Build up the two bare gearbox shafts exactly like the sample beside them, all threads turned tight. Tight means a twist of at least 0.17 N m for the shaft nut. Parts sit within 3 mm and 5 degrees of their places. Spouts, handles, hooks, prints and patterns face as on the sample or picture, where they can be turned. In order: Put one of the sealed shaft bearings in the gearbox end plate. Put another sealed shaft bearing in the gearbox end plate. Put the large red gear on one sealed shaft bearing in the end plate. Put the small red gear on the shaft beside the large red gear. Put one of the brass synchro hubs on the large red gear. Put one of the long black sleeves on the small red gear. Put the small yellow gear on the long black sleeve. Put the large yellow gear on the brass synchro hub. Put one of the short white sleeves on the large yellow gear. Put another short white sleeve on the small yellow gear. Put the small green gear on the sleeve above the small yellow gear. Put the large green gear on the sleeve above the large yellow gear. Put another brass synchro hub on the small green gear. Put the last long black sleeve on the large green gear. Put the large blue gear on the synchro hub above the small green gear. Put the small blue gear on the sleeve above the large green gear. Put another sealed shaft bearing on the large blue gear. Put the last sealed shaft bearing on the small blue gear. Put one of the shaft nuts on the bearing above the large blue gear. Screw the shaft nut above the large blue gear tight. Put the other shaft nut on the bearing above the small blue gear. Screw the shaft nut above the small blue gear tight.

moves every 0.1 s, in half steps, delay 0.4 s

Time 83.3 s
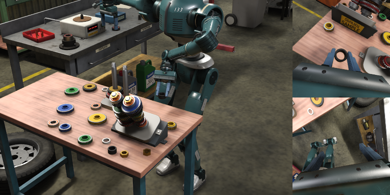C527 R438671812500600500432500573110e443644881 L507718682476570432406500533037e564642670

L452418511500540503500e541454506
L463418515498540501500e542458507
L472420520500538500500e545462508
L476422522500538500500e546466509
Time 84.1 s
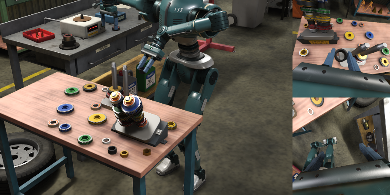C527 R438671812500600500432500573110e443644881 L485683686443570456439500579037e578622672

L458510511498540501500
L455522511498540501500
L456522510501536502500e475506497
L462518507501530502500
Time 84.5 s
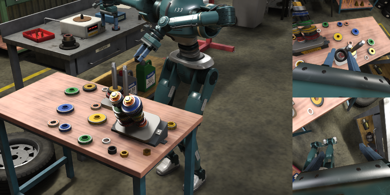C527 R438671812500600500432500573110e443644881 L480674690434570472461500592037e582619673

L471512505498524501500
L483510504498516501500
L490506503500510500500
L494502502500506500500
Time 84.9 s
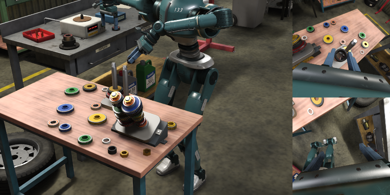C527 R437671812500600500432500573110e443644881 L469678693428569494492500600037e577622672

L496500501
hold
hold
hold
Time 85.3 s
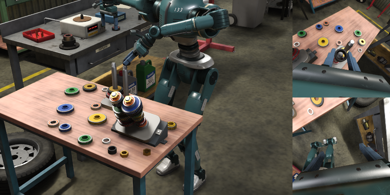C527 R438671812500600500432500573110e443644881 L466680693428569502503500600037e575622672

L494506499
L489512499
L490522500
L496528501500502500500
L500532500
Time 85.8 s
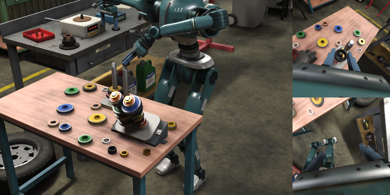C527 R438671812500600500432500573110e443644881 L465680693428569502504500600037e574623672

L502534499e493512498
L500546500
L501558502
L501574502
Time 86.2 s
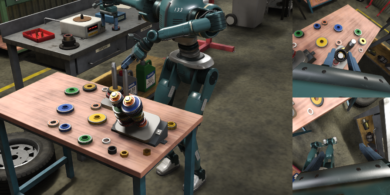C527 R437671812500600500432500573110e443644881 L463685693428569503504500600037e572625672

L503586500e484554493
L501592502e487562493
L501590502502500499500e486568496
L503576500e492560496
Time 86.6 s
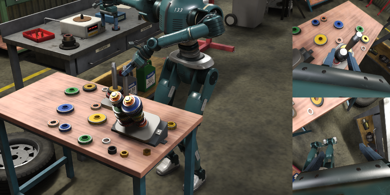C527 R438671812500600500432500573110e443644881 L463699693428569503504500600037e569633670

L501558502e497546500
L501538502e500530500
L501522502e498518501
L503508500e500502500
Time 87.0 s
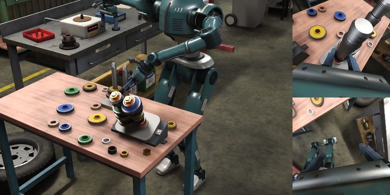C527 R437671812500600500432500573110e443644881 L463717693428570503504500600037e567646669

hold
hold
hold
L501504502502500499510
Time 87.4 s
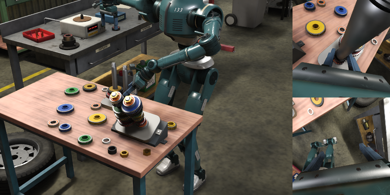C527 R438671812500600500432500573110e443644881 L463723693428569503504500600037e566651669

L501502502500500500509
hold
L504496499
L516494497
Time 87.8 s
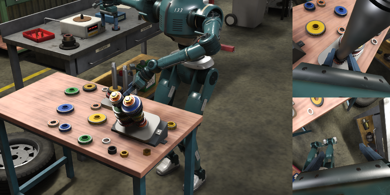C527 R438671812500600500432500573110e443645881 L463723694428570503504500600043e566651669

L532490498502498499500
L556482490502492499500
L573478479500484500500
L567480469500472500500e577502500
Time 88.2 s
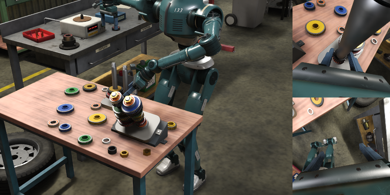C527 R437671812500600500432500573110e442645881 L464723693428569503504500600046e567651669

L549486463500464500500
L539488459499462498500
L534490457499462498520
L533490458500462500500
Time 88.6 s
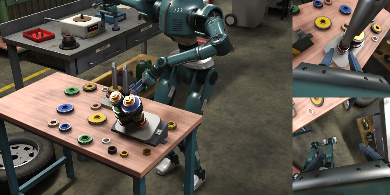C527 R438671812500600500432500573110e443644881 L478719689428569494492500600046e583651668

L533492458500462500500
L533490458499462498500e511498501
L534490460499462498500e506494501
L534490460500460500500
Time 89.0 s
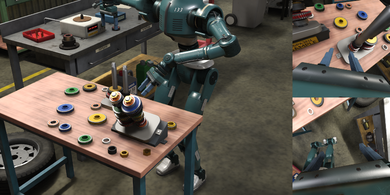C527 R438671812500600500432500573110e443644881 L486716680433569474464500593058e590654669

L533490458500460500500
L533492458500462497500
L536490458500462497500
L536490458500462500500
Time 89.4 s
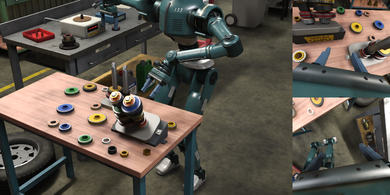C527 R437671812500600500432500573110e443644881 L493714672442569458442500581066e592653670

L536492458500460500500
L534496460499460498500e490498498
L534502460499462498500e490496498
L534514460500462500500
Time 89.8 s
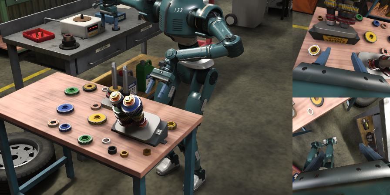C527 R438671812500600500432500573110e443644881 L502711662458570442418500558066e593654670

L536530458500462500500
L535548461499462498500
L534558462499462498500
L529556469500468500500
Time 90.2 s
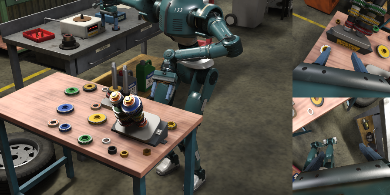C527 R437671812500600500432500573110e443644881 L508711654475570433406500535066e592653670

L524546476500476500500
L516532485500484500500
L508522491500490500500
L505512493
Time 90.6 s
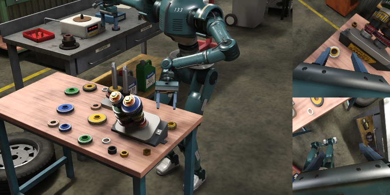C527 R437671812500600500432500573110e443644881 L516723645496569428400500505066e588659670

L503506497500498500500
L502502499
hold
hold
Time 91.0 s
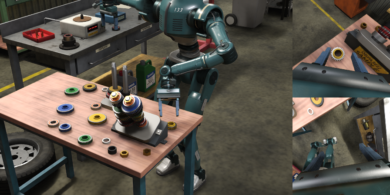C527 R438671812500600500432500573110e443644881 L519729643503569428400500496066e586662670

L502512493e494498499
L506526488
L507540487
L506548488
L504542492
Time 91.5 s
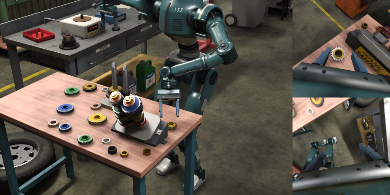C527 R438671812500600500432500573110e443644881 L519729643503569428400500496066e586662670

L503532497
L501516502
hold
hold
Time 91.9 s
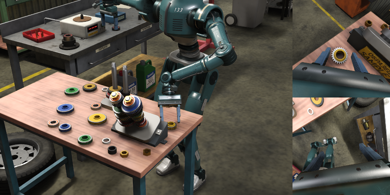C527 R438671812500600500432500573110e443644881 L520738639503569428400500496066e585665671

L500500500500498500460
L499500498500498500460
L500500500500500500460
L500500500500500500460
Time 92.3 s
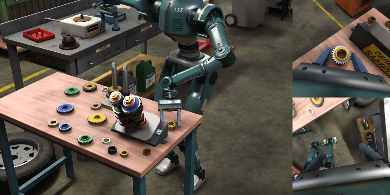C527 R438671812500600500432500573110e443644881 L520741639503569428400500496066e584666671

L500500500500500500490
L500500500500500500490
L500500500500500500490
hold
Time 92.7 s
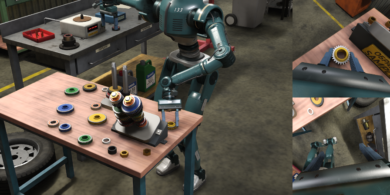C527 R437671812500600500432500573110e443644881 L520741639503569428400500495049e584666671

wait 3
L500486500
L498466501500502500500
L488438507500508500500
L478420520500514500500e513464494
L461418534500524500500e508462494
L450428546500534500500e502472496
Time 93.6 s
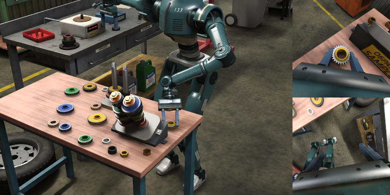C527 R437671812500600500432500573110e443644881 L520738640503569428400500496049e585665671

L446434551498536501500e497476497
L445434552498536501500e496472495
L445434552500538500500
L443434554500538500500
